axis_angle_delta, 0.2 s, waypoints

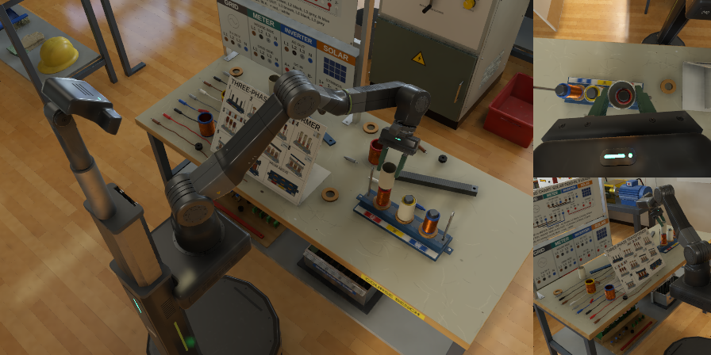R 551 -357 208, -53 -11 -84, -20 98 0, 46. Base. Camera -407 -827 1437, 44 46 -77, 68 -73 -5

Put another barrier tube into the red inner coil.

position: 0.0 0.0 -3.4; rotation: 0.27 0.80 -0.53 0.1; gripper: 3.4
base: 0.0 0.0 0.0
